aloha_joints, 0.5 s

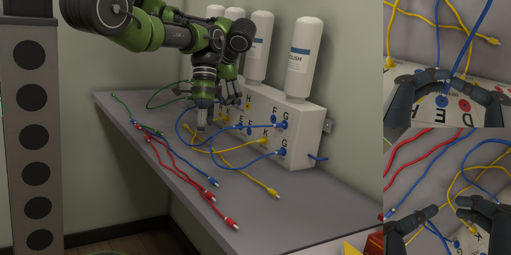R joints -22 -21 105 -16 -102 -32, 311 -149 93, 22 18 -96, 55 79 28, 26, tips 0 -22 129, 12 21 130, -12 21 131. L joints -41 15 69 -31 -110 -41, 453 -17 116, 13 0 -99, -16 99 -2, 3, tips 0 13 129, 12 -3 131, -12 -11 131. Torso joints 821. Base. Camera -187 -974 436, 46 82 -34, 89 -46 9
[-0.716, 0.260, 1.212, -0.536, -1.918, -0.721, 0.02, 0.000, 0.013, 0.129, 0.012, -0.003, 0.131, -0.012, -0.011, 0.131, -0.384, -0.372, 1.837, -0.285, -1.781, -0.552, 0.21, 0.000, -0.022, 0.129, 0.012, 0.021, 0.130, -0.012, 0.021, 0.131, 0.821, 0.000, 0.000, 0.000]

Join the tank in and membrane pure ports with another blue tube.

[-0.704, 0.290, 1.168, -0.544, -1.905, -0.716, 0.00, 0.000, 0.007, 0.125, 0.012, 0.001, 0.128, -0.012, -0.006, 0.128, -0.383, -0.372, 1.837, -0.285, -1.781, -0.552, 0.21, 0.000, -0.023, 0.130, 0.012, 0.021, 0.130, -0.012, 0.022, 0.131, 0.821, 0.000, 0.000, 0.000]
